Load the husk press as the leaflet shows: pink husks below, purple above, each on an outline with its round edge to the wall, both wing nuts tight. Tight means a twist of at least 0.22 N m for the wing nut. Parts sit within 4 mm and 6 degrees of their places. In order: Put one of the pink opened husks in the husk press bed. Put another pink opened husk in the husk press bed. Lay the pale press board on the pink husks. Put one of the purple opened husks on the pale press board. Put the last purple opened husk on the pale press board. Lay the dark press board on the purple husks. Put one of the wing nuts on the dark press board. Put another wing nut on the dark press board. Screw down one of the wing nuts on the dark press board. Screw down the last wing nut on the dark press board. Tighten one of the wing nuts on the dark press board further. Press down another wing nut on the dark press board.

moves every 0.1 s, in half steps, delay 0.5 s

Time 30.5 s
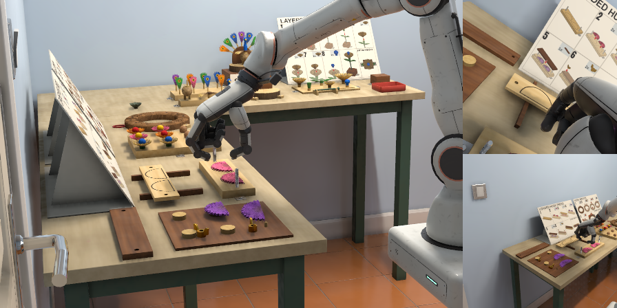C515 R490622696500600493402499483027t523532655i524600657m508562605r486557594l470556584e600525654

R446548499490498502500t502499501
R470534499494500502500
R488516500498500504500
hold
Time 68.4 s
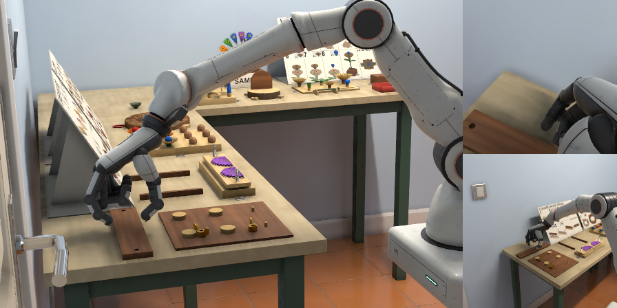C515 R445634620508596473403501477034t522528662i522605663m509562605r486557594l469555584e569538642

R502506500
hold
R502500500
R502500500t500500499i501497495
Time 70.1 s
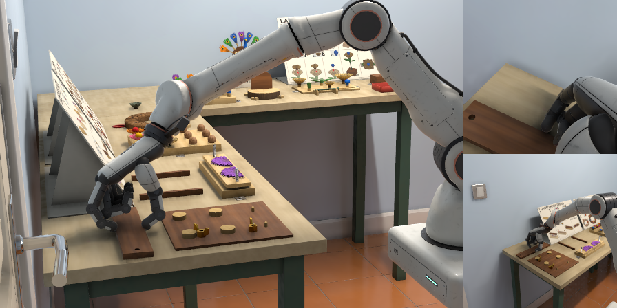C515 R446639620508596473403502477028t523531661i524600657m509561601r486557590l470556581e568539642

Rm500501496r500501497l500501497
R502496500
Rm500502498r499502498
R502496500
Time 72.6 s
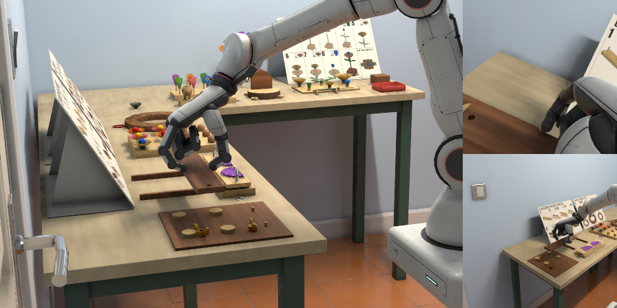C515 R481619658506596473403500477031t523529659i524600657m509564589r485560580l469559573e598525648

R530500597
R528500594502498498500
R525500586
R519500564
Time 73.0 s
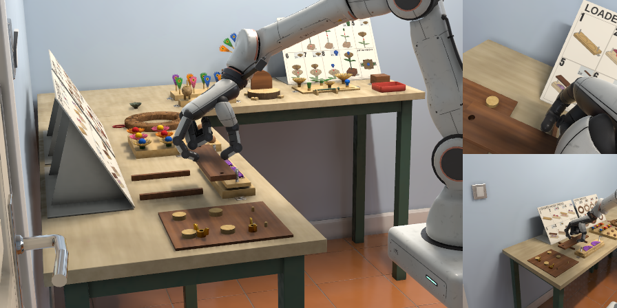C515 R487619679506596473403500477031t523529659i524600657m509564589r485560580l469559573e596526654

R513500538
R508500516
R502498504
hold
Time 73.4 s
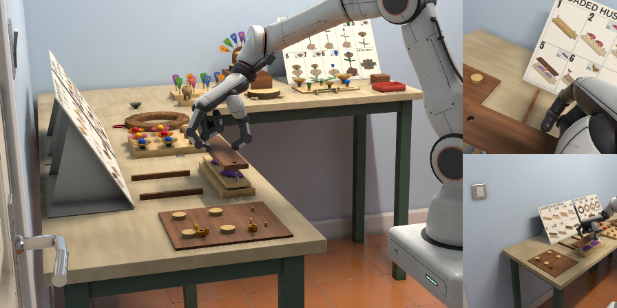C515 R492619698507596473403500477031t523529659i524599656m509564589r486561579l469559573e594529663

hold
hold
hold
R502498498
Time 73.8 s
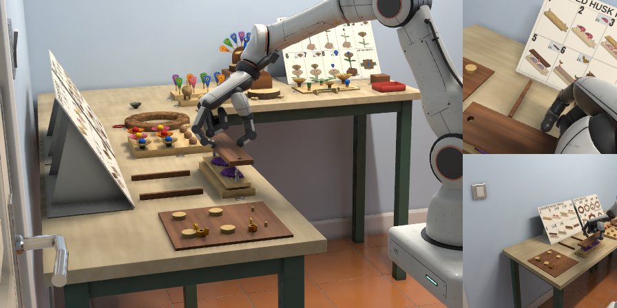C515 R495620708507596473403501476031t523529659i524599656m509564589r486561579l469559573e592531668

R502498496
hold
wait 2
R500500498500502498500
R498504500
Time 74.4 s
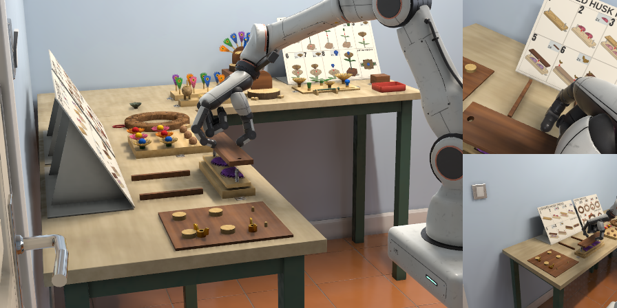C515 R495620708508596474403501476031t523529659i524599656m509564589r486561579l469559573e592531668

R498508500498502498500
R498510500
R498508498500502500500
R500508498500502500500
R502508498
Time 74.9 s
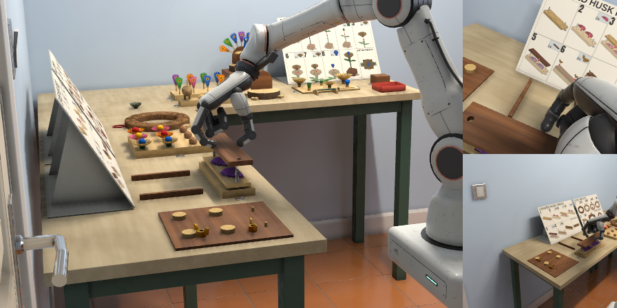C515 R495620708508596473403502477031t523529659i524599656m509564589r486561579l469559573e592531668

R502510500
R502506500
hold
R502498498
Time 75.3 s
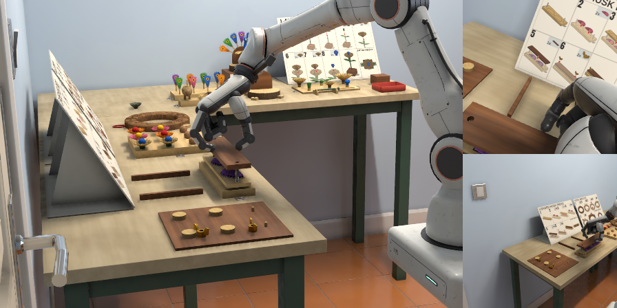C515 R494622708509596472402503478031t523529659i524599656m509564589r486561579l469559573e591532669

hold
hold
R500498500
R500498502
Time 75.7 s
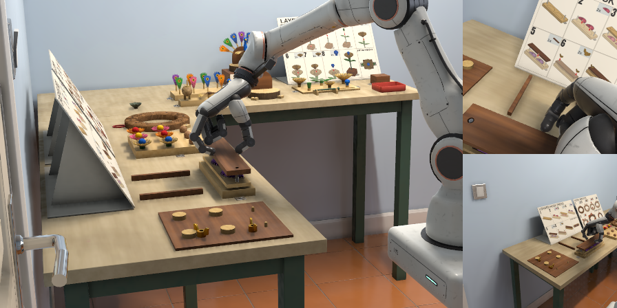C515 R494624708509596472402503479031t523529659i524599656m509564589r486561579l469559573e590532669

R500498500
R500498498
R500498496
R502498494
R504498496
R506500500
R506500502
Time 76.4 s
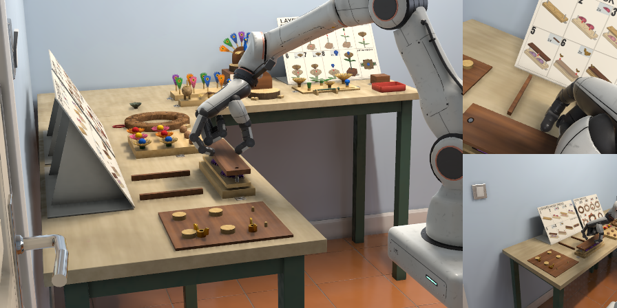C515 R494625708509596472402503479031t523529659i524599656m509564589r486561579l469559573e590532669

R504500504
R502500504
R500500502
R502502500
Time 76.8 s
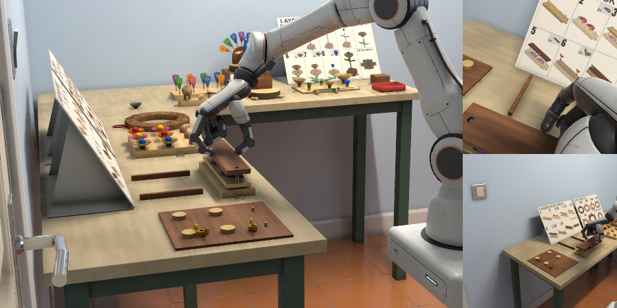C515 R494625708509596472402503479031t523529659i524599656m509564589r486561579l469559573e590532669

R502502498
hold
Rt502517495i502483492
hold
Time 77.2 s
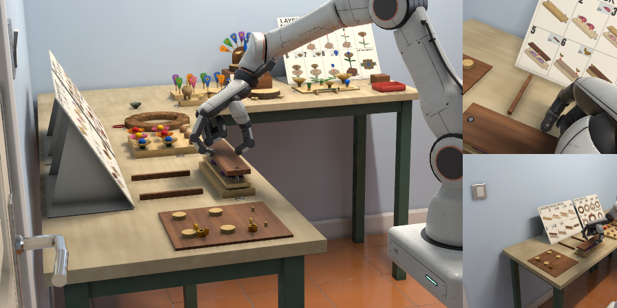C515 R494625708509596472402503479031t523529659i524599656m509564589r486561579l469559573e590532669

hold
R502500498
R502504498
R502506500
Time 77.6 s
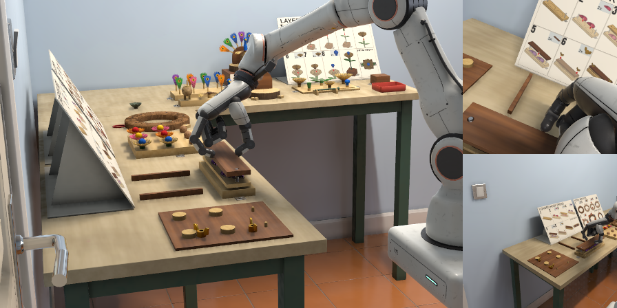C515 R494626708509596472402503479031t523529659i524599656m509564589r486561579l469559573e590532669

R502508500
R504508500
R504508498
R504508500
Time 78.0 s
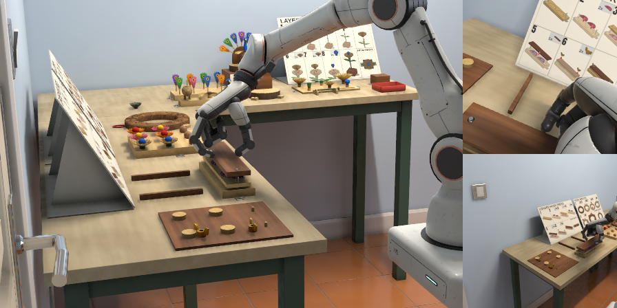C515 R494626708509596472402503478031t522529659i524599656m509564589r486561579l469559573e590532669

R502510500
R502506500
hold
R502498498
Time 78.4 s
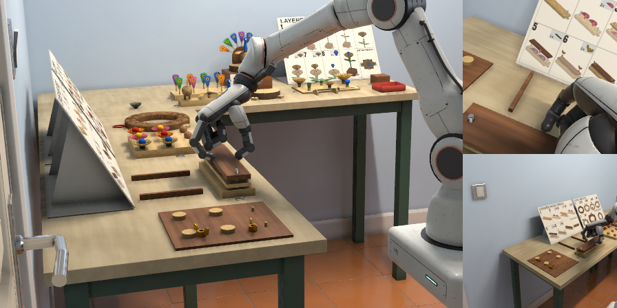C515 R494628708509596472402503478031t522529659i524599655m509564589r486561579l469559573e590533670

hold
hold
hold
hold
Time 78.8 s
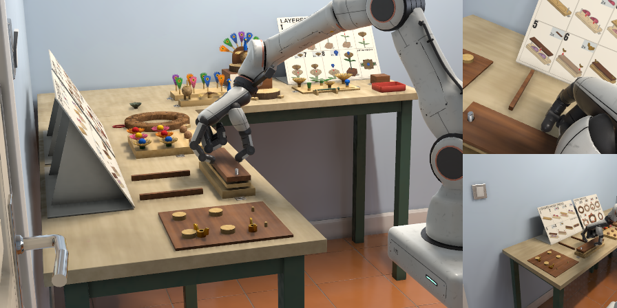C515 R494630708509596472402503478031t522529659i524599655m509564589r486561579l469559573e589533670

hold
R504498500t502511497i501490496
Rt500502500i500498500
Rt500499501i500501500
Rt499498503i500501501
Rt501496505i499502503
Rt499498504
Rt497500502
Ri500502503m500499503r500499502l500499502
Ri499502503
Rr500499502
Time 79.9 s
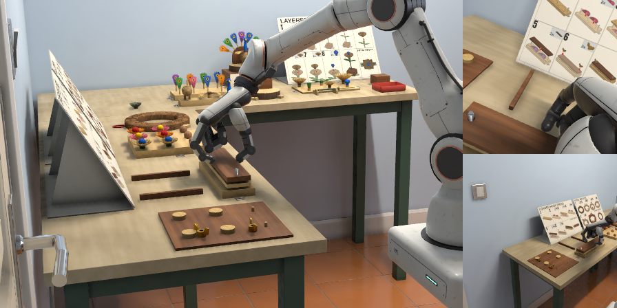C515 R494630708509596472402503478034t522527661i523601656m509564589r486561579l469559573e589533670

Rt501500500
Rt502500499
Rt502500499
R500490496500502500500t502500499
R500470488500504500500t501500500
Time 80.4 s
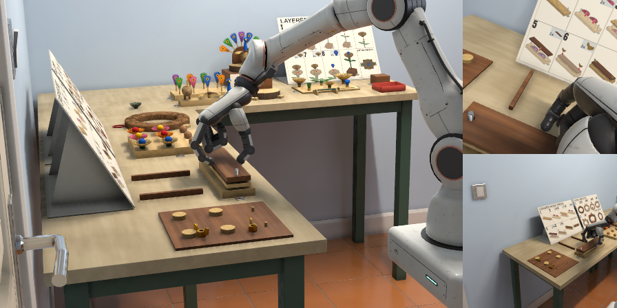C515 R495630708509596472402503479036t519526664i522604661m509563591r486560581l469559574e589533670

R500452474504510500500m500500502r500500501l501499501
R497444448508518500500t500502498m500499507r500497504l501498504
R493450422508524498500t501506491i501496494m500499513r500497512l501497510
R494472406510528498500t501506492
R494492402510528500500t501504497i500501500r500500506
R492498400508526500500t501504500i501496498m500500499r500501500l501501500
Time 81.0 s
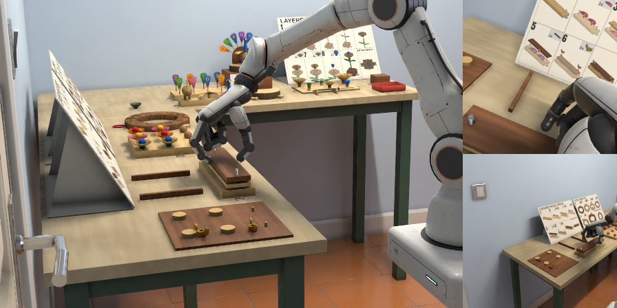C515 R494627707508596472402503480036t522526663i522604662m509563592r486560582l469558574e590532669

R492498402508524500500t501501499i500499499m499500500r500501500l501500500
R492496406508524500500t500502501i501496498m500500499r500500499l501500499
R492496410508524500500t500499499i500501500m500500501r500500501l500500501
R493498418508522500500i500501500m500500501
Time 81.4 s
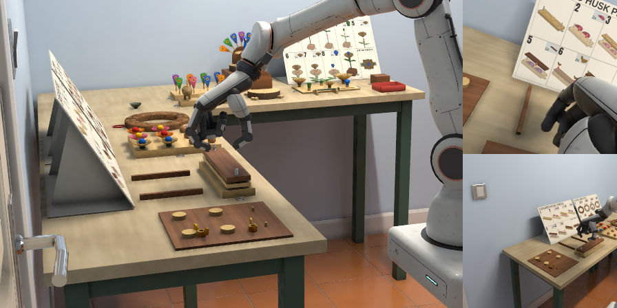C515 R493618693505597476400505498028t522531656i523600657m509562604r486557593l469555584e601525654

R493498424506520500500
R493496424504520500500
R493498424504520500500
R493500424506520500500
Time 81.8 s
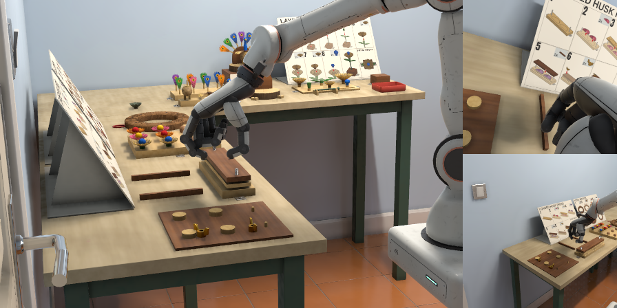C515 R491618672502598482402505518025t523534656i524599656m509562604r486558593l470555584e613521643

R491500420506520500500
R489498412506524498500
R490502406508526498500
R490508404508526500500
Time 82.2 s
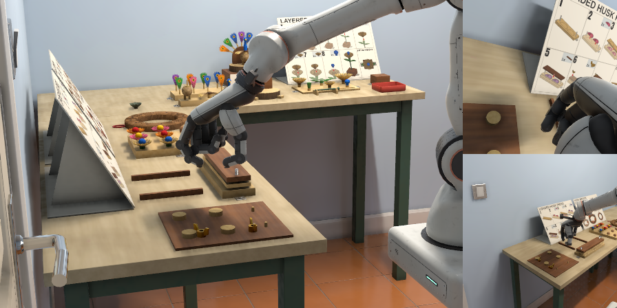C515 R489618657500599487405504532026t523533655i524599656m509562605r486557594l470556585e619521639

R489524412508524500500
R491542426506522498500
R495546446502516498500
R499536468502510498500
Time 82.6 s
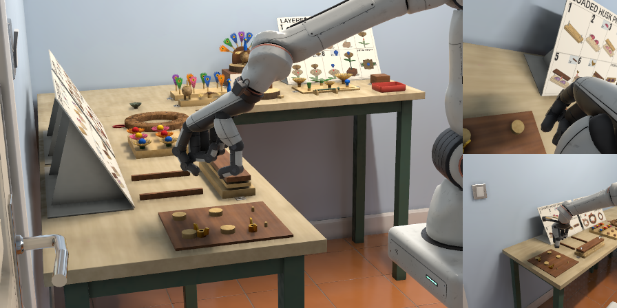C515 R487618637498600493413502550026t523533655i524600656m509562605r486557594l470556585e617521638

R500520486
hold
R502500502498500500500
hold
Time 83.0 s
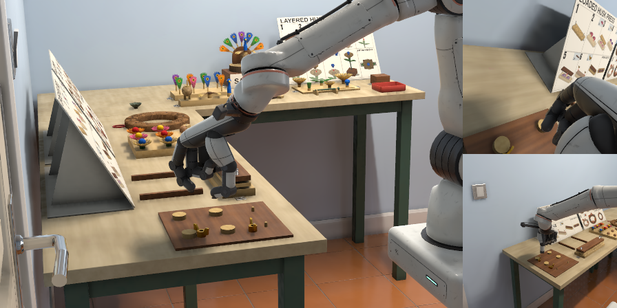C515 R484623618498600500424498565026t523533655i524600656m509562605r486557594l470556585e606523633

hold
hold
hold
R502500504
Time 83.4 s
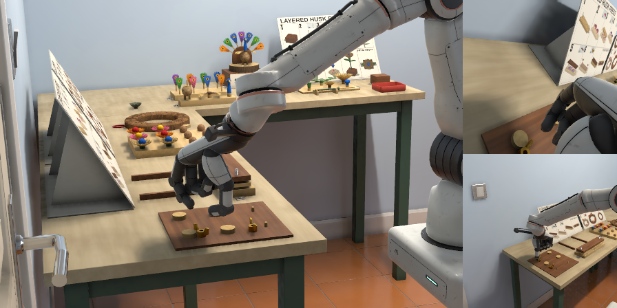C515 R484628613498600502427498569026t523533655i524600656m509562605r486557594l470556585e600524630

hold
hold
R500500500
R498516498500504500500
R496532496500508500500
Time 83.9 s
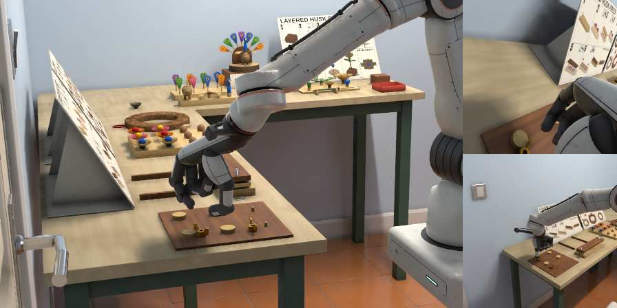C515 R484628613498600501427498569026t523533655i524600656m509562605r486557594l470556585e601524630

R496534496500508500500
R498526498
R502512500
R502502502
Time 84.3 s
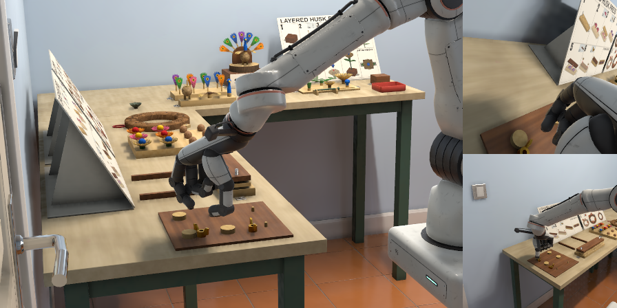C515 R484629613498600501428498569026t523533655i524600656m509562605r486557594l470556585e601524630

hold
Rt501505500i500498500
Rt501507500i501492500
Ri501490501
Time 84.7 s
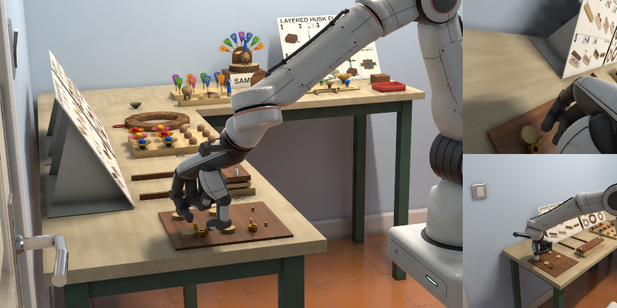C515 R483636613499600501431498572026t523533655i524600656m509562605r486557594l470556585e596525627

Ri500495500
Rt500498500i500500499
Rt500501499i500498499m500500498r500500498l500500498
Rt500503498i501496498m500500495r500500496l501500496
Rt500504499i501495499r500500496l501501496
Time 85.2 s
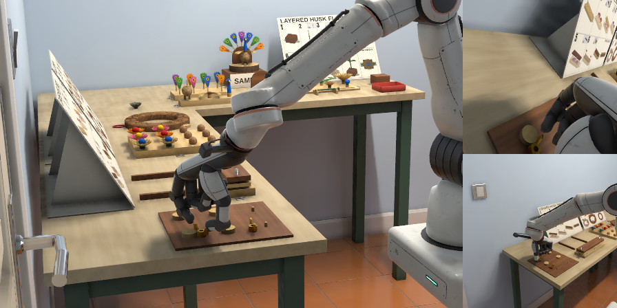C515 R483636613499600501431498572020t524537655i524597656m509562605r486557594l470556585e596525627

Rt500500501i500501501m500500503r500500502l500500502
Rt500502500i499500501m500500503r500500502l500500502
Rt500504499i500497499m500501497r500501497l500501497
Rt501505499m500500495r500500496l501501496
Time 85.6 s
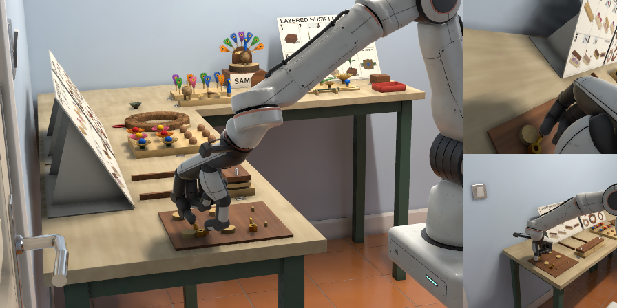C515 R483636613499600501431498572017t524539655i525592656m509562605r486557594l470556585e596525627

Rt501504499i501496499m500500495r500500496l501501496
Rt500500501i499503501m500500503r500500503l500500502
Ri499504502m500500503r500500503
Rm500500503
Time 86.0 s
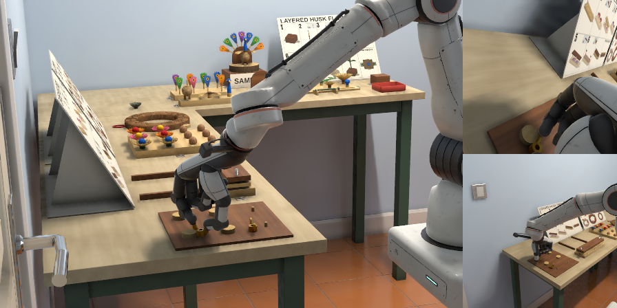C515 R483636613499600501431498572013t524541654i525590656m509561604r486557593l470556584e596525627

Rt500496500i500504500m500500503r500500503l500500502
Rt499491501i499509500m500500503
Rt499489502i499510500m500500503l500499502
Rt499493501
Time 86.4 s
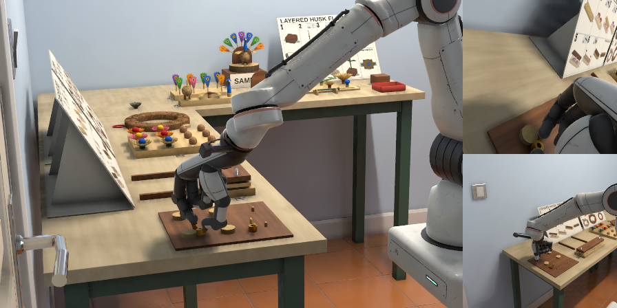C515 R483636613499600501431498572006t525546653i526585655m509562598r486558588l470557579e596525627

Rt500497499l501499501
hold
hold
hold
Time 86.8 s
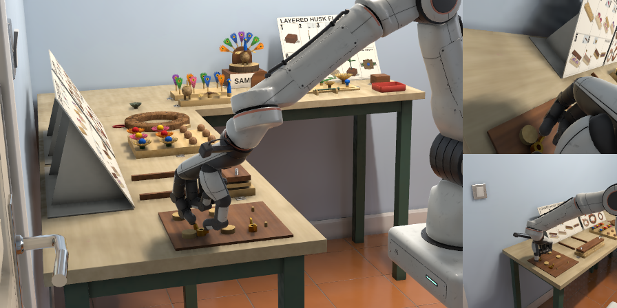C515 R483636613499600501431498572013t524542654i525591656m509561603r486558593l469557583e596525628

R502496502
R502482502
R502468500
R502468500
R502476500
R500486502
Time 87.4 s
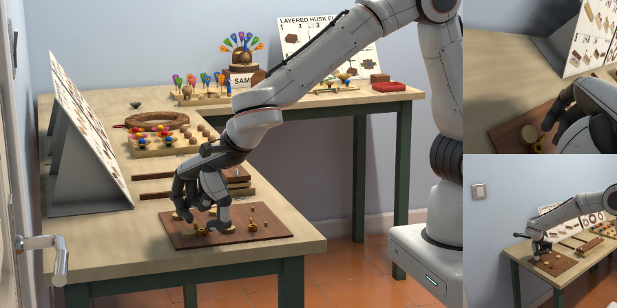C515 R483636613499600501431498572026t523533654i524600656m509561605r486558594l470555585e596525627

hold
R502500502
hold
hold
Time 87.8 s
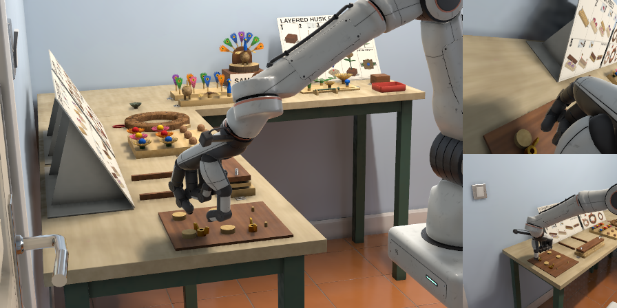C515 R483630613498600501431498572026t523533654i524600656m509561605r486558594l470555585e598525628

R502500502
R502514504500498500500
R502528508500494500500
R502530506
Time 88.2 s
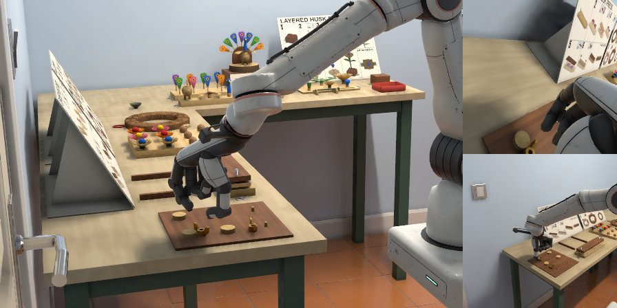C515 R483629613499600501431498572026t523533654i524600656m509561605r486558594l470555585e598525629

R502520502
R502510502
hold
hold
Rt501505500i500497500
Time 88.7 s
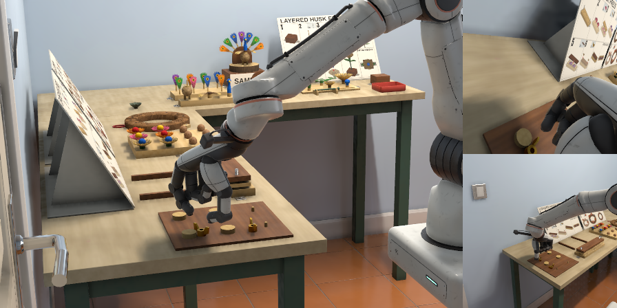C515 R483633613499600501429498571026t523533654i524600656m509561605r486558594l470555585e598525629

Rt501508500i501492500
Ri500495500
Rt500503500i500495500
Rt499500499i500498499m500500499
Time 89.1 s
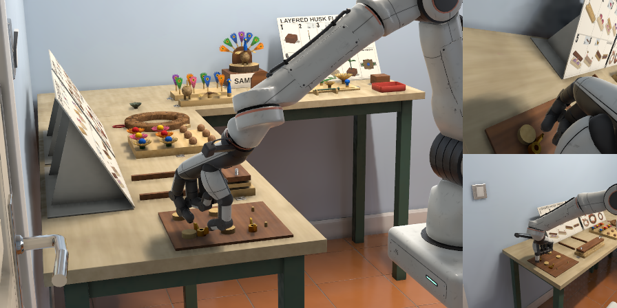C515 R484636614499600501429498570026t523533654i524600656m509561605r486558594l470555585e597525628

Rt500502498i501495497m500500496r499500496l500501497
Rt500503498m500499495l501500496
Rt501505498i501495498m500500495r500500496l501501496
Rm500500495r500500496l501501496
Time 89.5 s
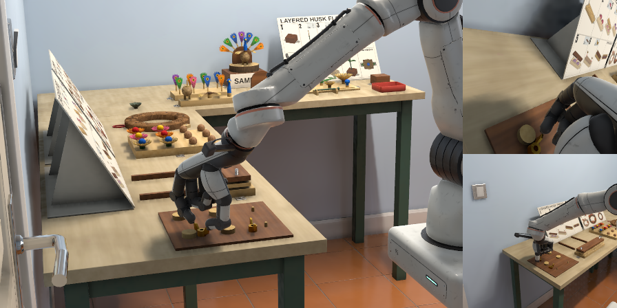C515 R484636614499600501429498570019t524538655i524596657m509561605r486558594l470555585e597525628

Rm500500496r500500496
Rm500500496r500501496l500501497
R502494502m500500496r500501496l500501497
R502472506500502500500m500500496r500501496l500501497
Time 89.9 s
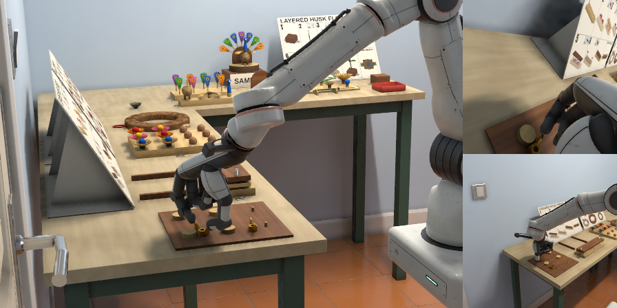C515 R484636614499600501429498570020t524536655i524595656m509561601r486557590l470556581e597525628

R502444512500504500500m500501496r500501496l500501497
R502420528500508500500
R503416546500512500500m500502498r499502498l500501498
R503434570500514500500
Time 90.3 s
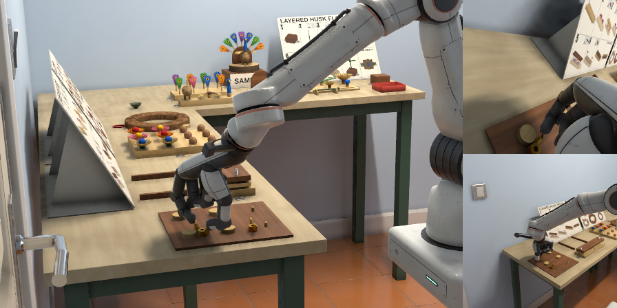C515 R484636614499600501429498570020t524537654i524595656m509561595r486558585l470558577e597525628

R504462590500514498500
R504484602500512498500m500501499r500501499
R504494604500512500500
R504498606502514500500
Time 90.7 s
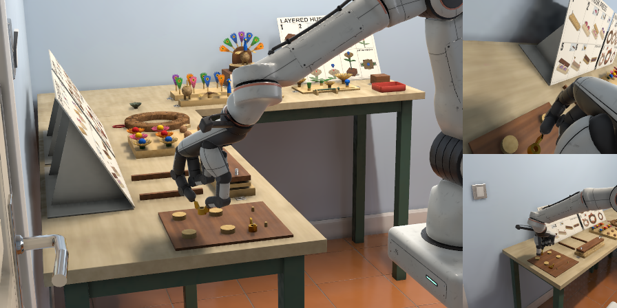C515 R484623618498600501432498574020t524537654i524595656m509562591r486559581l469559573e601524630

R504498608502514500500
R506500608502512500500
R506500606504512500500
R506500606504514500500
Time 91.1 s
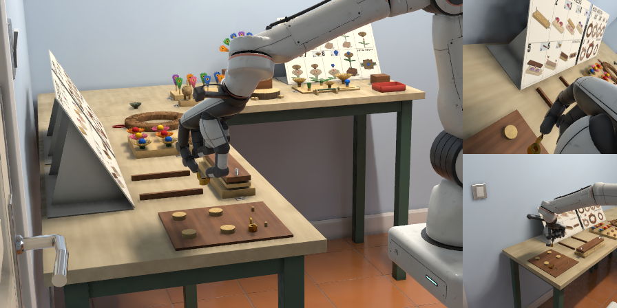C515 R484615637499600500440499580021t524537654i524595656m509564589r486560580l469559573e606522635

R504500606502514502500
R504498606502512502500
R504498606504512500500
R506500604504512500500
